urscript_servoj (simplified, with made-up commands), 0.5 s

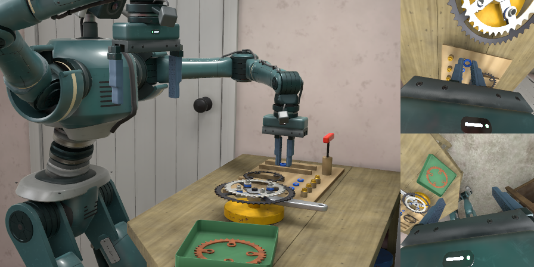R joints 146 57 -127 83 -64 106 -137, 436 -400 1206, 0 1 -100, -39 -92 0, 110. L joints 93 39 -95 90 92 -87 -39, 508 189 964, 0 0 -100, -100 0 0, 18. Torso joints 405. Base. Camera 945 -1261 1339, -42 89 -20, 90 43 1
right: servoj([2.5501, 0.9977, -2.2192, 1.4465, -1.1121, 1.8497, -2.3987])
right: rq_move(0)
left: servoj([1.6150, 0.6805, -1.6576, 1.5712, 1.6043, -1.5121, -0.6827])
left: rq_move(213)
set_torso([0.405])
set_base([0.000, 0.000, 0.0000])

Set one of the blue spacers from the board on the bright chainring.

right: servoj([2.5501, 0.9980, -2.2192, 1.4475, -1.1120, 1.8493, -2.3978])
left: servoj([1.6019, 0.4120, -1.6290, 1.4627, 1.6037, -1.5287, -0.5217])
left: rq_move(224)
set_base([0.000, 0.000, -0.0001])
